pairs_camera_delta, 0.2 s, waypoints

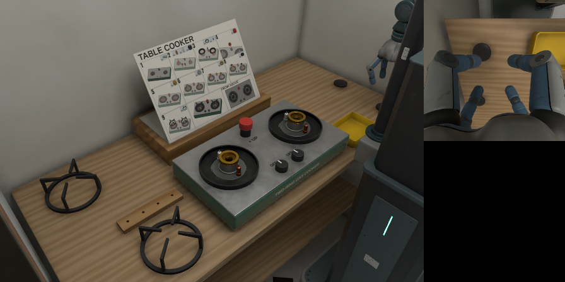R 636 -221 1327, 1 77 64, -100 -5 8, 69, tips 0 -44 157, 44 0 157, 0 44 157, -44 0 157. Base. Camera 832, -2 -77 -64

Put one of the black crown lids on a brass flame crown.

position x=+29 y=+24 z=+39 rotation rx=+0.0 ry=+0.9 rz=+0.2 grip=+1 thumb thumb_x=+0 thumb_y=+0 thumb_z=+0 index index_x=+0 index_y=+0 index_z=+0 middle middle_x=+0 middle_y=+0 middle_z=-1 ring ring_x=+0 ring_y=+0 ring_z=+0 | base forward=+0 left=+0 turn_left=+0.0
